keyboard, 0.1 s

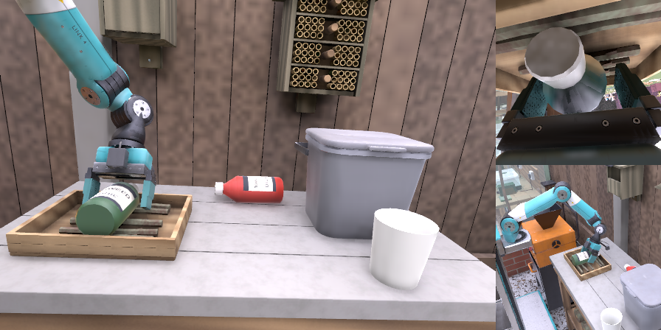R -234 229 514, 4 84 -54, 100 -1 5, 94. Camera 284, 2 26 97, 100 -7 0

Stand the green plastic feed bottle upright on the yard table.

> f1 x37
